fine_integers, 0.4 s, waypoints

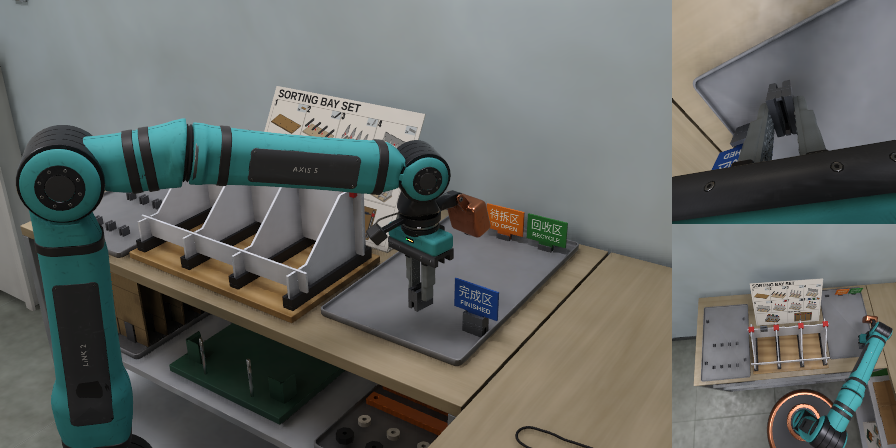R 419 -441 89, 1 -1 -100, 40 92 0, 21. Base. Camera -730 -896 827, 79 42 -44, 45 -89 -5
41944,-44113,8892,6335,30709,-69,2086,0,0,0

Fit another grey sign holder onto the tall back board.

47250,-33297,16963,11818,29110,15,0,-4,-12,-1
